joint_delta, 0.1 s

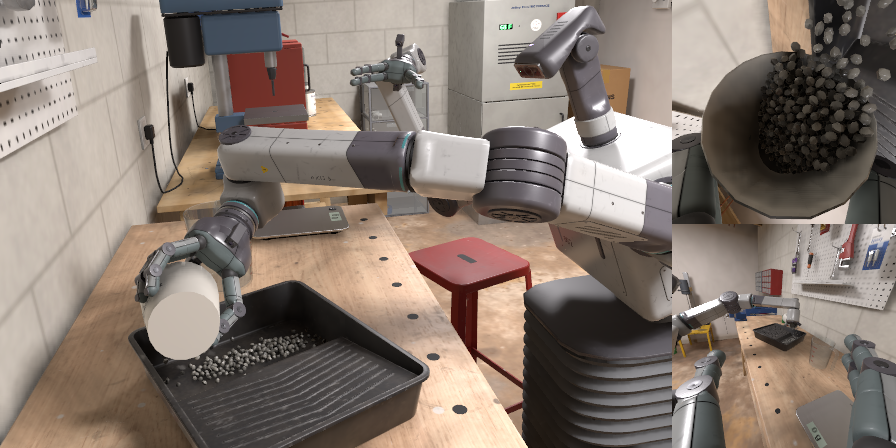R joints 50 51 33 110 -57 86 -120, 465 -340 319, 44 90 -7, 90 -43 13, 126, tips 0 -75 146, 12 74 147, -12 74 147. L joints 138 16 -118 53 -127 95 -125, 858 334 147, 41 84 -35, -66 0 -75, 79, tips 0 50 145, 12 -45 146, -12 -45 147. Torso joints 87. Camera 732 981 477, -10 -93 -34, -99 12 -6

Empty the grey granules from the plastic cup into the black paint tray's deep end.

R499499502501500500501500 L503492498511495508507485t500483499i500512499m500512499
